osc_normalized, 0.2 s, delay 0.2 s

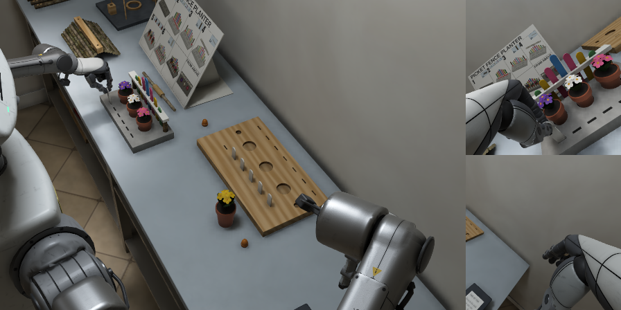R 496 -458 515, 0 0 -100, 100 0 0, 104, tips 9 -10 133, 25 112 135, 7 113 135, -11 113 131. L 553 661 89, 23 -3 -97, -97 12 -23, 0, tips 18 -46 133, 18 -58 135, 7 -48 68, -11 -46 60. Base. Camera -15 -723 1327, 43 53 -73, 79 -61 2

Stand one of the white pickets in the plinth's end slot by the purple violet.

[0.000, 0.000, 0.000, 0.000, 0.000, 0.000, -1.00, 0.000, 0.000, 0.000, 0.000, 0.000, 0.000, 0.000, 0.000, 0.000, 0.000, 0.000, 0.000, -0.001, 0.004, -0.028, 0.000, 0.000, 0.000, 1.00, 0.000, 0.000, 0.000, 0.000, 0.000, 0.000, 0.000, 0.000, 0.000, 0.000, 0.000, 0.000, 0.000, 0.000, 0.000]
